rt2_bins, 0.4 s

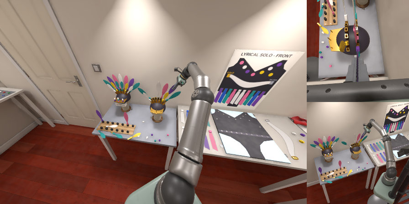R 607 -392 394, 30 40 -87, 81 -59 0, 2. Base. Head -27 40. Camera 8 111 875, 68 -35 -64, -45 -89 0

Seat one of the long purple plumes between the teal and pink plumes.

0 129 129 123 131 126 126 255 128 128 128 128 128
